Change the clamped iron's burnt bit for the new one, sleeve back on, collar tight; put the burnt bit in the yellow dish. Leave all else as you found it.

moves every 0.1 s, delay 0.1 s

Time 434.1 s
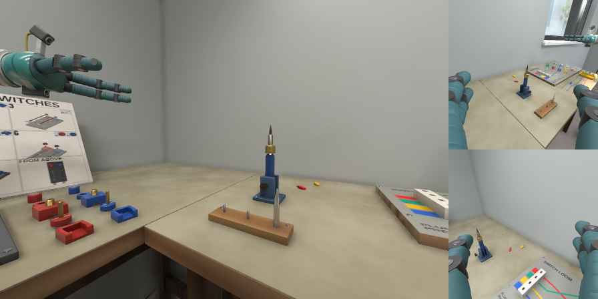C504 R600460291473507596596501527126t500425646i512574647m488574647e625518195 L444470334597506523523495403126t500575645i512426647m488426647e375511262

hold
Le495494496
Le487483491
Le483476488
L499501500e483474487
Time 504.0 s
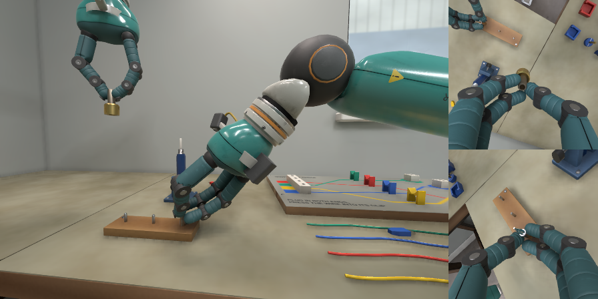C503 R486523308434573518559536572000t500493645i512510647m488505645e596498283 L451478323500600500404500472000t500510645i512489646m488497645e391434282

R500484501
R498477506
R496472513500501500500
R494465521500502500500
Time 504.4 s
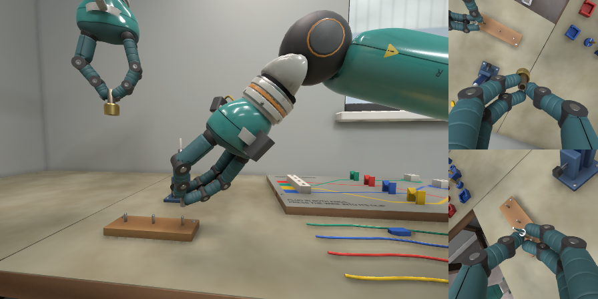C503 R486516310434573518559536572000t500493645i512510647m488505645e595494284 L451478323500600500404500472000t500510645i512489646m488497645e391434282

R493461527500503500500
R492459530500504500500
R492460530500504500500
R492461531500503500500
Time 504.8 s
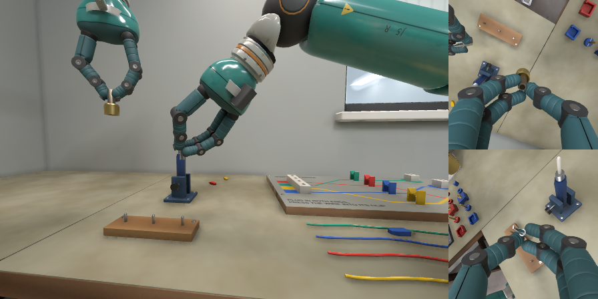C503 R483499321435573521563536569000t500493645i512510647m488505645e589484289 L451478323500600500404500472000t500510645i512489646m488497645e391434282

R491465532500503500500
R491476533
R491487534501502500500
R492498530
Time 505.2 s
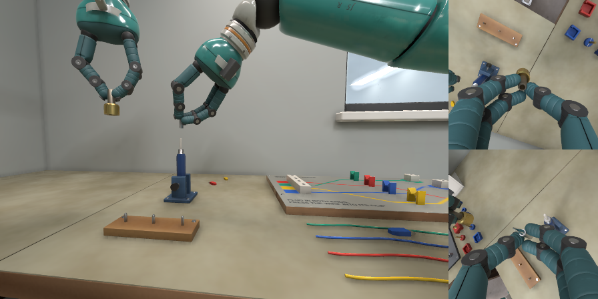C503 R479486335436573522565537567000t500493645i512510647m488505645e580474294 L451478323500600500404500472000t500510645i512489646m488497645e391434282

R494506525
R497511515
R499511505
R500508500
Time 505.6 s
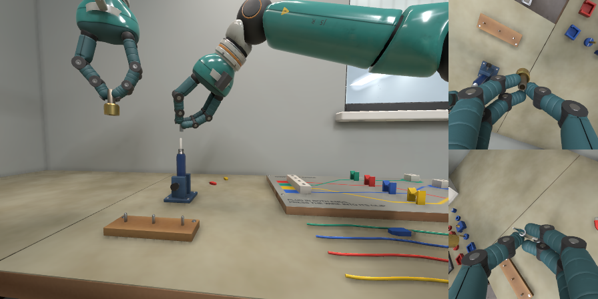C503 R477489346436573524566536566000t500493645i512510647m488505645e574474296 L451478325500600500404500472000t500510645i512489646m488497645e391434284

hold
R500500500
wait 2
R499500499502500499500
R498500498504500497500
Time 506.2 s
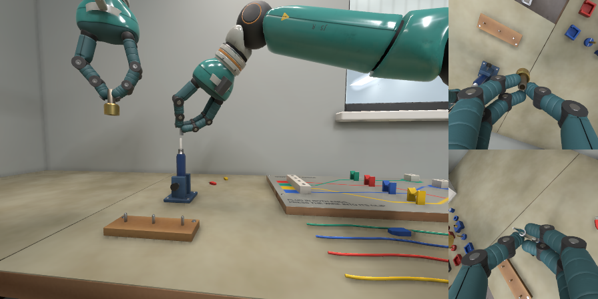C503 R477490344436573524566536566000t500493645i512510647m488505645e574475295 L451478323500600500404500472000t500510645i512489646m488497645e391434282

R498501498
R499503499
R500505500
hold
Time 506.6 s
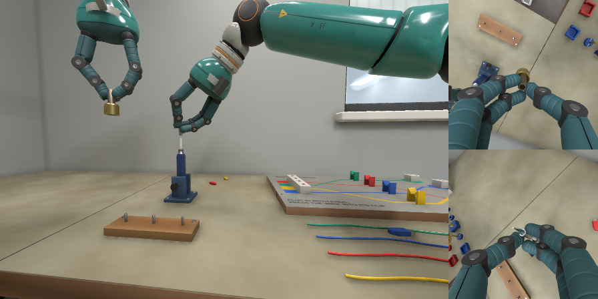C503 R476491345438574527567532567000t500493645i512510647m488505645e574474297 L451478325500600500404500472000t500510645i512489646m488497645e391434284

R500503500
R500503500
R500504500
R500504500
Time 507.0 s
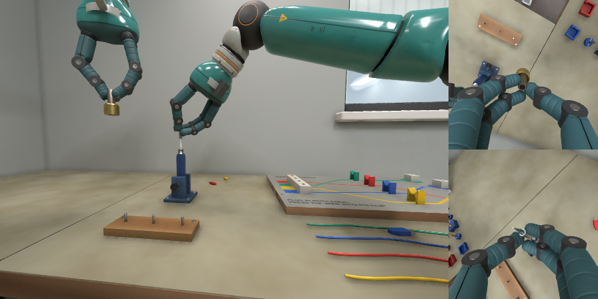C503 R476492344438574526567532567000t500493645i512510647m488505645e574475295 L451478323500600500404500472000t500510645i512489646m488497645e391434282

R500505500
R500505500
R500506500
R500506500
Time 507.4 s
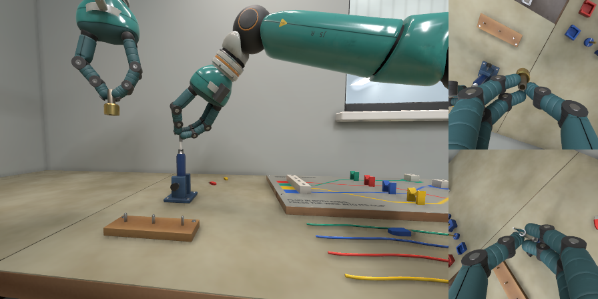C503 R476494344438574526567532567000t500493645i512510647m488505645e574476295 L451478323500600500404500472000t500510645i512489646m488497645e391434282

R500506500
R500505500
R500504500
R500503500
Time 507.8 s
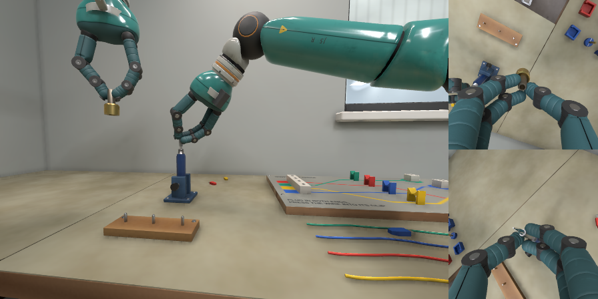C503 R476497344438574526567532567000t500493645i512510647m488505645e575478295 L451478323500600500404500472000t500510645i512489646m488497645e391434282

R500503500
R500502500
R500501500
hold
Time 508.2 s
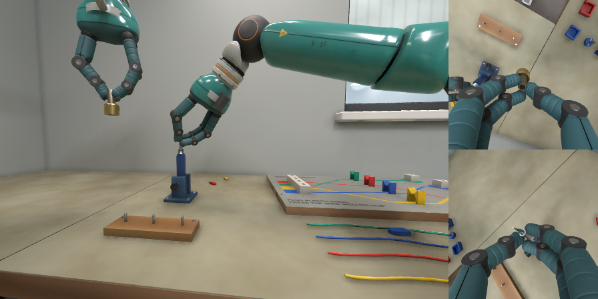C503 R476498344438574526567532567000t500493645i512510647m488505645e575479295 L451478323500600500404500472000t500510645i512489646m488497645e391434282

hold
Rt500502499i500496498
Rt500499500i500499500
Rt500498500i500501500m500502500
Rt500497500i500503500m500503500
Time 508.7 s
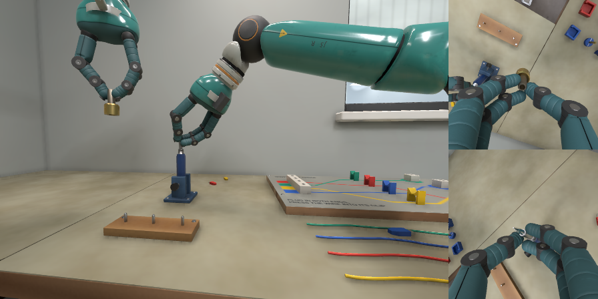C503 R476498344438574526567532567000t500491646i512511647m488505645e575479295 L451478323500600500404500472000t500510645i512489646m488497645e391434282

Rt500497500i500504500m500505500
Rt500492500i500508500m500509501
Rt500492500i500505500m500509501
hold
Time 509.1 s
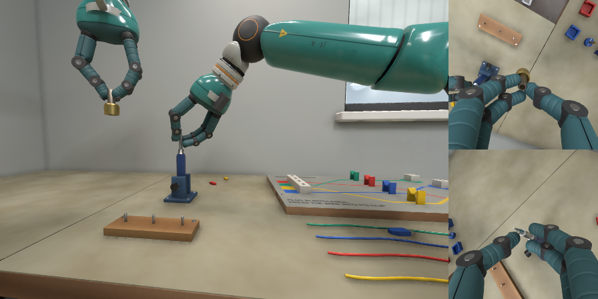C503 R476498344438574526567532567012t500486646i512517647m488512645e575479295 L451478323500600500404500472000t500510645i512489646m488497645e391434282

Rm500504501
hold
R504496499
R510489496
R516483493
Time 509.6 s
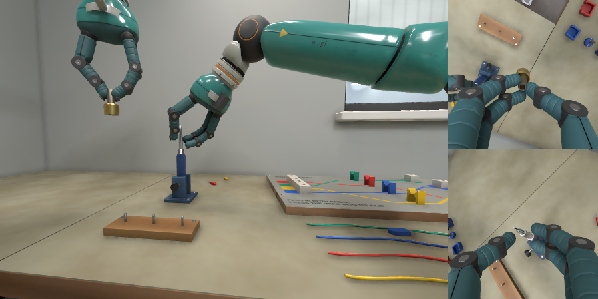C503 R477498343438574526567532567019t500481646i512518647m488517646e575478295 L451478323500600500404500472000t500510645i512489646m488497645e391434282

R521480491
R528481489
R535484485
R540488484 L505499505
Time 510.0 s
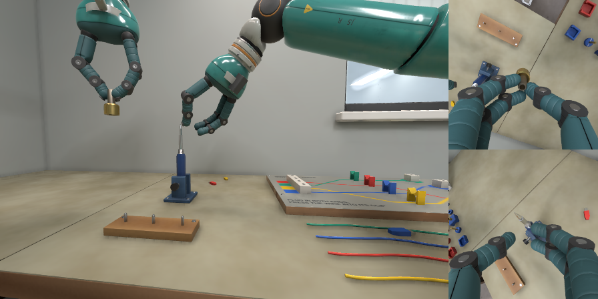C503 R486490340438574527567532567019t500481646i512518647m488517646e583475292 L451478323500600500404500472000t500510645i512489646m488497645e391434282

R540489484 L513498513
R536491486 L522497521
R530493488 L527497527500500499500e530493519
R520495492 L529496530
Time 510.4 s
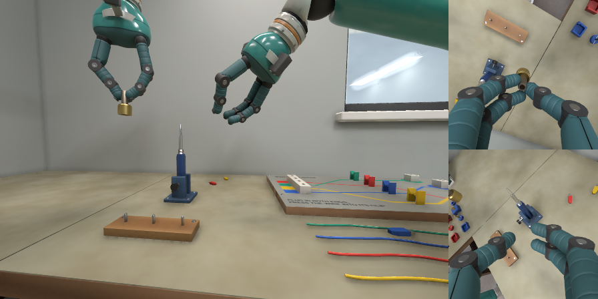C503 R502485333438574527567532567019t500481646i512518647m488517646e598474286 L457477328500600500404500472000t500510645i512489646m488497645e396433286

L530495530501500499500
R501500499 L528497529501500499500
L526498527
L520502520
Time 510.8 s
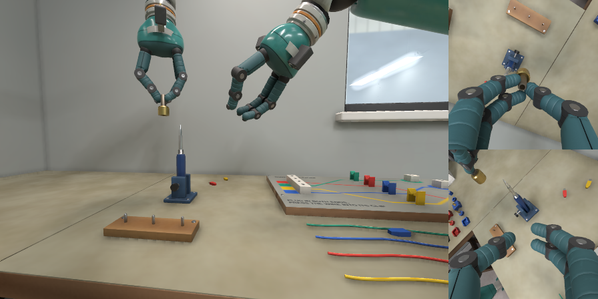C503 R507484331438574526567532567019t500481646i512518647m488517646e602474283 L469475341502600500404501472000t500510645i512489646m488497645e412432295

L511507510
L503509503
hold
hold
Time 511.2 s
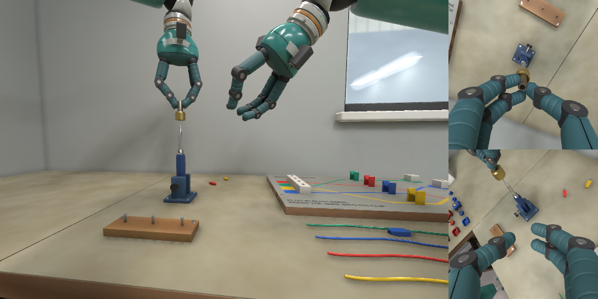C503 R507484331438574526567532567019t500481646i512518647m488517646e602474283 L475478346502600500404502472000t500510645i512489646m488497645e419433298

hold
hold
hold
L499501500
L499503501
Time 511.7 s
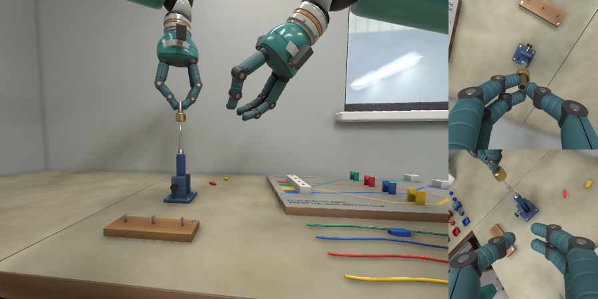C503 R507484331438574526567532567019t500481646i512518647m488517646e602474283 L475478346502600500404502472000t500510645i512489646m488497645e418433298

L499504501
L500505500
L500505500
L500506500
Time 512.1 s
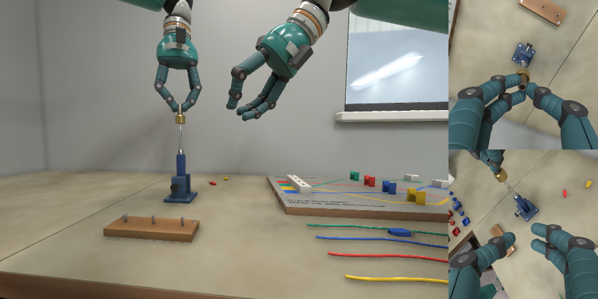C503 R507484331438574526567532567019t500481646i512518647m488517646e602474283 L475479346502600500404502472000t500510645i512489646m488497645e418434298

L500506500
L500506500
L500505500
L500505500
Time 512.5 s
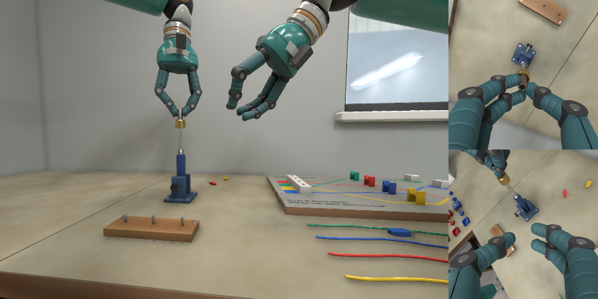C503 R507484331438574526567532567019t500481646i512518647m488517646e602474283 L475482347502600500404502472000t500510645i512489646m488497645e417435298

L500505499
L500505499
L500505500
L500506501
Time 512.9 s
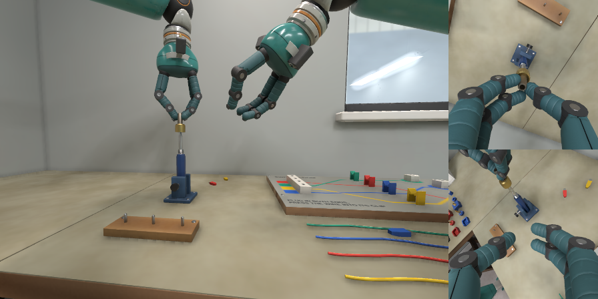C503 R507484331438574526567532567019t500481646i512518647m488517646e602474283 L475484346502600500404502472000t500510645i512489646m488497645e417436299

L500506500
L500506500
L500505500
L500505500
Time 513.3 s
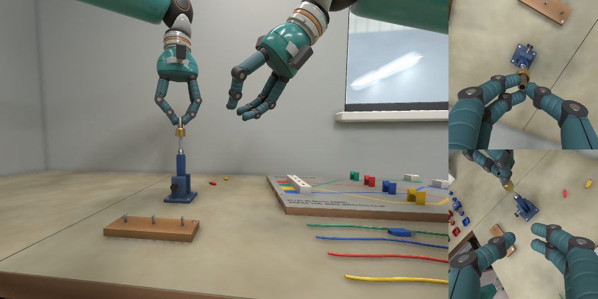C503 R507484331438574526567532567019t500481646i512518647m488517646e602474283 L475487346502600500404502472000t500510645i512489646m488497645e416437299

L500505500
L500506500
L500500500
L500498500
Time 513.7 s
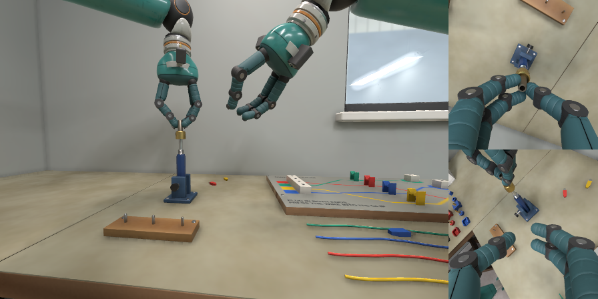C503 R507484331438574526567532567019t500481646i512518647m488517646e602474283 L475489347502600500404502472000t500510645i512489646m488497645e416438299

hold
hold
hold
hold
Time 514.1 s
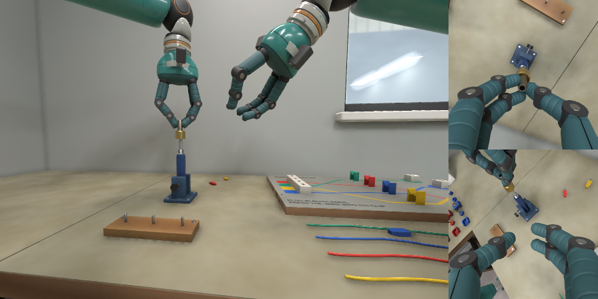C503 R507484331438574526567532567019t500481646i512518647m488517646e602474283 L475488346502600500404502472000t500510645i512489646m488497645e416438299

hold
hold
L500498500
L500497500t500495499i500506499m500501500
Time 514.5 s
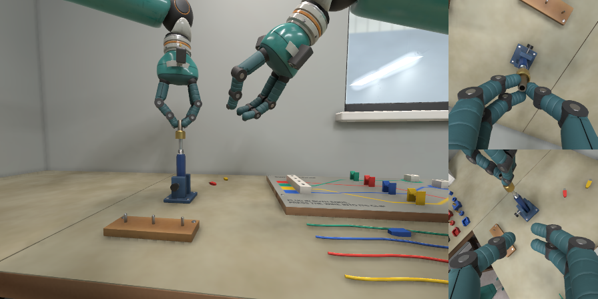C503 R507484331438574526567532567019t500481646i512518647m488517646e602474283 L475488346502600500404502472000t500510645i512489646m488497645e416438299

L500498499
hold
L500501499
L500502499
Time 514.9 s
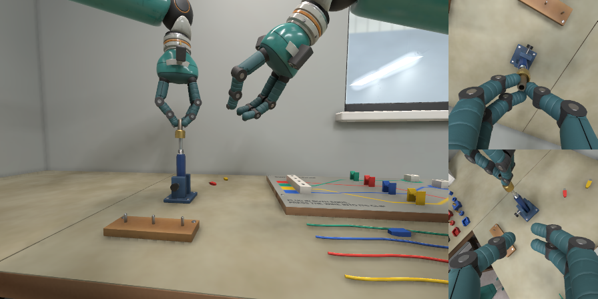C503 R507484331438574526567532567019t500481646i512518647m488517646e602474283 L475487346502600500404502472000t500509646i512488647m488497645e416437299

L500503500
L500503500
L500504500
L500500500
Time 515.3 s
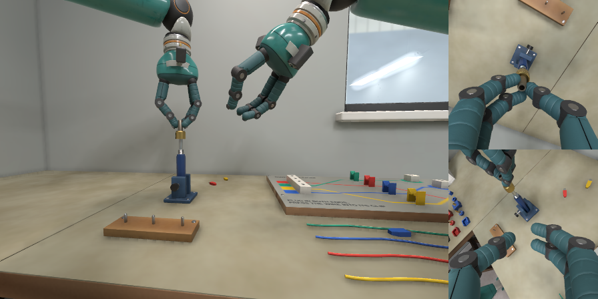C503 R507484331438574526567532567019t500481646i512518647m488517646e602474283 L475488346502600500404502472000t500509646i512489647m488497645e416438299

hold
hold
hold
hold
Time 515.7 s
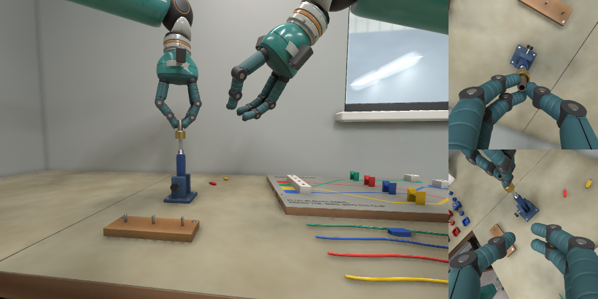C503 R507484331438574526567532567019t500481646i512518647m488517646e602474283 L475488346502600500404502472000t500509646i512489647m488497645e416438299

hold
hold
L500499500
L500498500
L500498502
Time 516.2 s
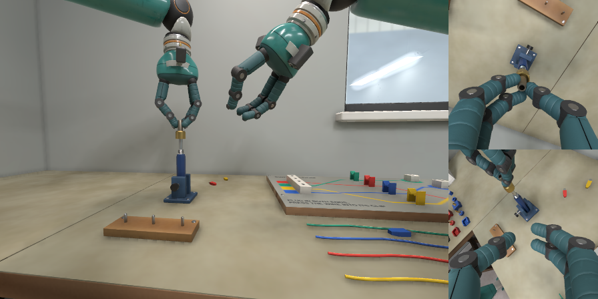C503 R507484331438574526567532567019t500481646i512518647m488517646e602474283 L475488346502600500404502472000t500509646i512489647m488497645e416437299

L500498503
L500501502
L500503501
L500503500
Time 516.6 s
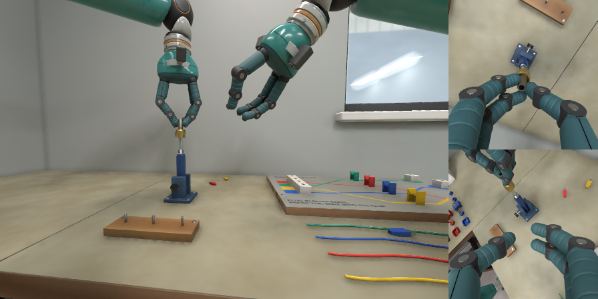C503 R507484331438574526567532567019t500481646i512518647m488517646e602474283 L475488347502600500404502472000t500509646i512489647m488497645e416437299

L500502500
L499503500
L499504500
L500500500
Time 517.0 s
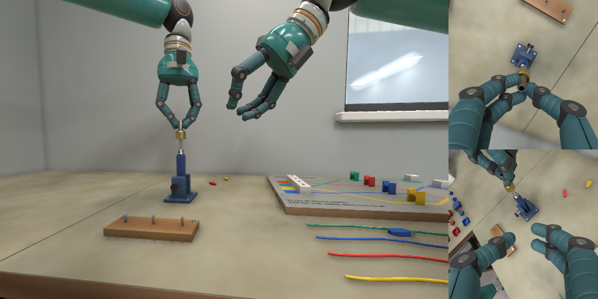C503 R507484331438574526567532567019t500481646i512518647m488517646e602474283 L475488347502600500404502472000t500509646i512489647m488497645e416438299

hold
hold
hold
hold
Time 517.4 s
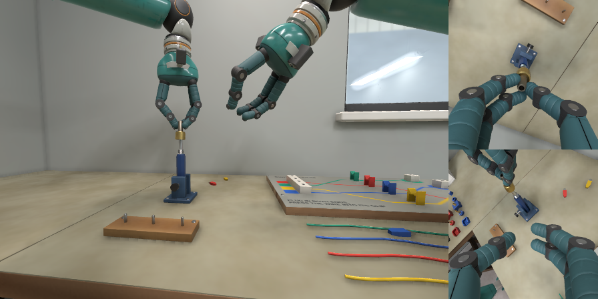C503 R507484331438574526567532567019t500481646i512518647m488517646e602474283 L475488347502600500404502472000t500509646i512489647m488497645e416438299

hold
L500499500
L500498500i500507497
L500496500
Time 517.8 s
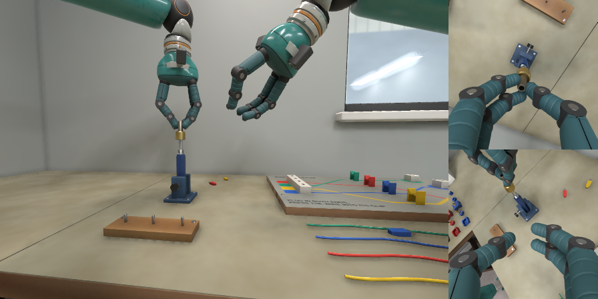C503 R507484331438574526567532567019t500481646i512518647m488517646e602474283 L475488347502600500404502472000t500509646i512489647m488497645e416438299

L501497499
L502499498
L501501498
L500502499
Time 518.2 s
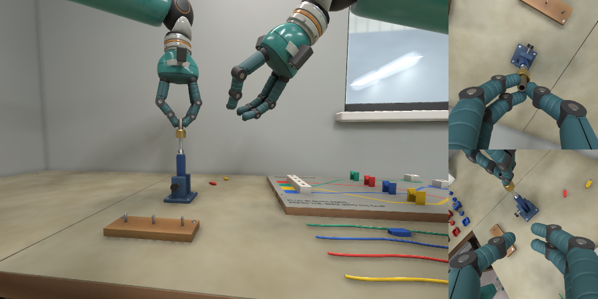C503 R507484331438574526567532567019t500481646i512518647m488517646e602474283 L475488346502600500404502472000t500509646i512489647m488497645e416437299

L500503500
L500503500
L500503500
L500503500
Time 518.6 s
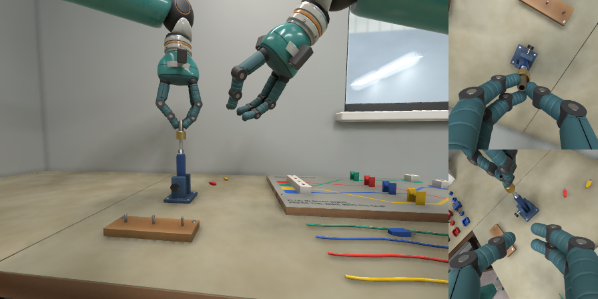C503 R507484331438574526567532567019t500481646i512518647m488517646e602474283 L475489346502600500404502472000t500509646i512489647m488497645e416438299

L500504500
L500505500
L500505500
L500505500
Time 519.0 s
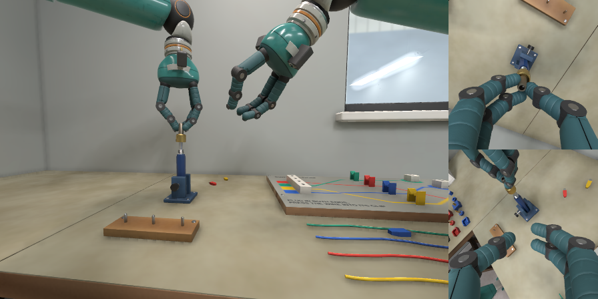C503 R507484331438574526567532567019t500481646i512518647m488517646e602474283 L475490346502600500404502472000t500509646i512489647m488497645e416438299

L500505500
L500506500
L500506500
L500505500
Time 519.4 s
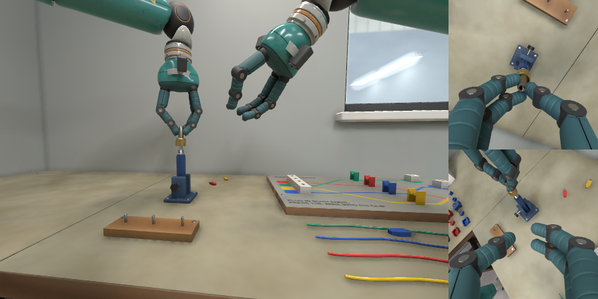C503 R507484331438574526567532567019t500481646i512518647m488517646e602474283 L475493346502600500404502472000t500509646i512489647m488497645e416439300

L500505500
L500505500
L500505500
L500505500
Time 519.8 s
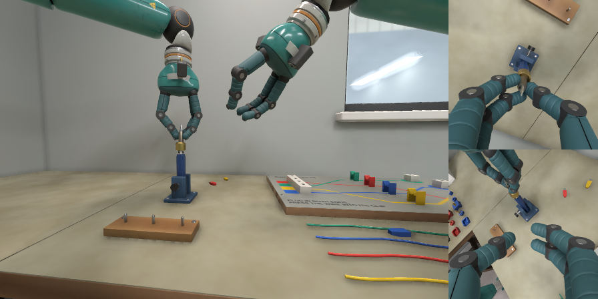C503 R507484331438574526567532567019t500481646i512518647m488517646e602474283 L475495346502600500404502472000t500509646i512489647m488497645e415440300

hold
hold
hold
L500501500t500498499i500504499
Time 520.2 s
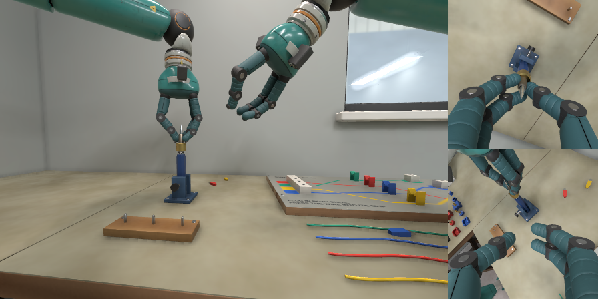C503 R507484331438574526567532567019t500481646i512518647m488517646e602474283 L475496346502600500404502472000t500509646i512489647m488497645e415441300

Lt500501500i500501500
Lt500502500i500498500m500498500
Lt500502500i500497500m500497500
L500500500t500503500i500496500m500495500
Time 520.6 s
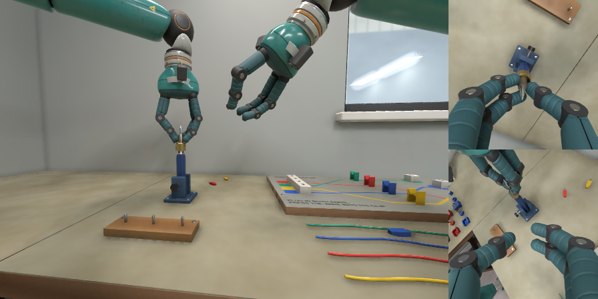C503 R507484331438574526567532567019t500481646i512518647m488517646e602474283 L475496346502600500404502472002t500512646i512488647m488497645e415441300

Lt500507500i500493500m500489501
Lt500511499i500490499m500484501
Li500493499m500486501
Li500496500m500491501
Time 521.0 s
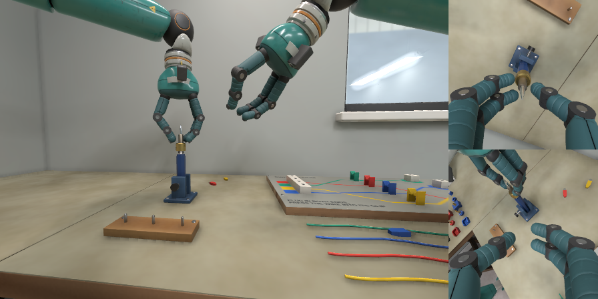C503 R507484331438574526567532567019t500481646i512518647m488517646e602474283 L475496346502600500404502472021t500520646i512480647m488484646e415441300

Lt500502500
hold
Lm500499500
L501500499
L501500498500500501500
L501502497
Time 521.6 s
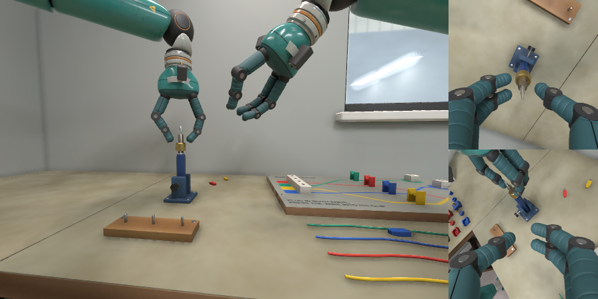C503 R507484331438574526567532567019t500481646i512518647m488517646e602474283 L475496346502600500404502472029t500523645i512477647m488478647e415441300

L501507497500500501500
L501510498500500501500
L500511499
L500508499
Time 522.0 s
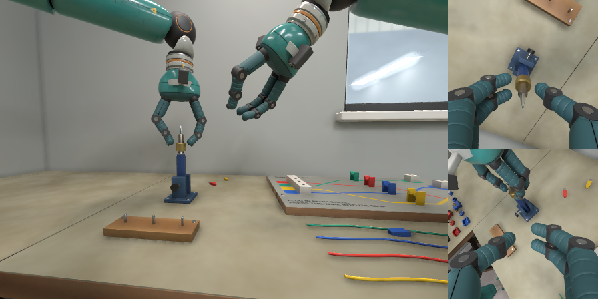C503 R507484331438574526567532567019t500481646i512518647m488517646e602474283 L476499345500600500404500472029t500523645i512477647m488478646e415441301

L500504500
L500501500
hold
hold
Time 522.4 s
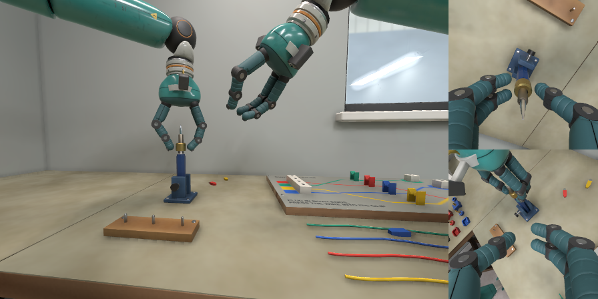C503 R507484331438574526567532567019t500481646i512518647m488517646e602474283 L476501345500600500404500472029t500523645i512477647m488478646e415442301

L500500500500501500500t500492500i500509500m500508500
L500500500500502500500t500499500i500502500m500501500
L500500500500503500500t500494498i500506498m500505499
L500500500500505500500t500495500i500506500m500505500
L500500500500511500500t500496500i500505500m500504500
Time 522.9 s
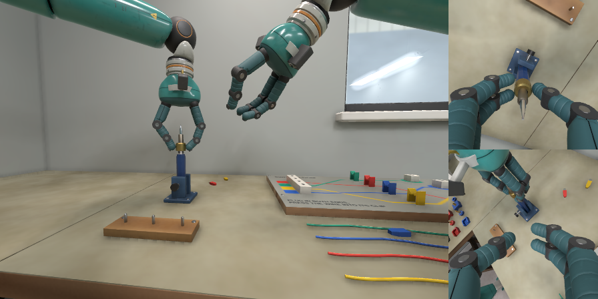C503 R507484331438574526567532567019t500481646i512518647m488517646e602474283 L476501345500600500403500474021t500520645i512482646m488481646e415442301

L500500501500518500500t500503501i500504501m500504501
L501500501500533500500t500499500i500501500m500501500
L501500500499547500500t500492497i500504498m500504498
L500500500499553500500t500486495i500509496m500508496
